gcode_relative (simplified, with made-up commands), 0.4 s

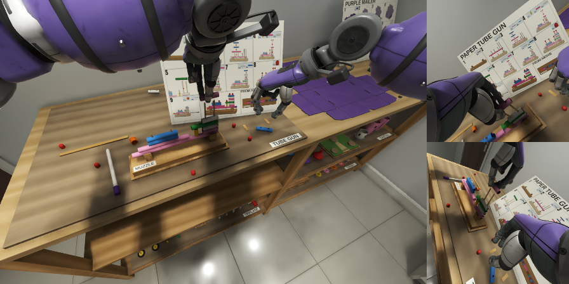R 497 -261 132, 0 0 -100, 71 71 0, 27, tips 15 26 124, 24 68 126, 7 67 125, -10 40 66. L 524 -96 197, -4 2 -100, -100 -4 4, 8, tips 15 -35 124, 24 -59 125, 6 -57 125, -11 -43 56. Base. Head -15 49. Camera 179 -20 427, 63 -17 -75, -26 -97 0

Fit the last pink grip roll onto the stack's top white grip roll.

T2 G91 G1 X0.2 Y-0.9 Z-6.2 A0.3 B0.1 C0.1 S0.0
